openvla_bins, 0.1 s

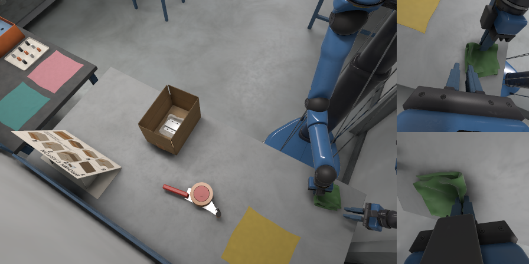R 561 280 1186, 23 49 84, -95 -6 30, 8. L 639 347 1066, -55 12 83, 39 -84 37, 19. Base. Camera 1239, -5 -43 -90

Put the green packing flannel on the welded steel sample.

131 125 120 128 128 128 12 128 128 128 128 128 128 50 128 128 128
